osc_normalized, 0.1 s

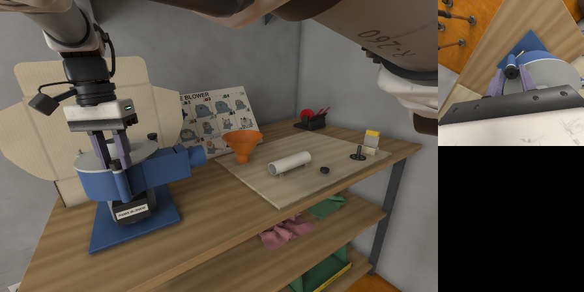R 612 354 202, -1 0 -100, 59 80 -1, 34. Base. Camera 186 326 362, 84 -40 -36, -46 -88 -9

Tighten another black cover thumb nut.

[0.000, 0.000, 0.000, 0.000, 0.000, 0.000, 1.00, 0.000, 0.000, 0.000]
